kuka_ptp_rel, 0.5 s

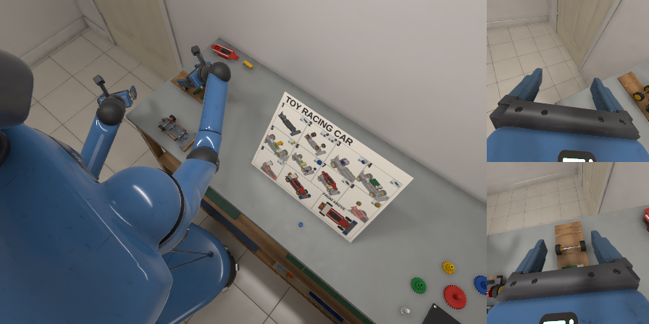R joints -21 38 65 44 -73 121, 650 157 68, 17 77 -62, 98 -22 0, 86. L joints -6 -14 138 -40 -84 -139, 438 319 100, 58 58 -57, 71 -71 0, 94. Torso joints 557. Base. Camera 35 -433 1002, 37 22 -90, 47 -88 -2

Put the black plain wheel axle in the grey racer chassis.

R: PTP_REL {A1 -0.84, A2 1.20, A3 -5.65, A4 0.71, A5 3.77, A6 -2.62}
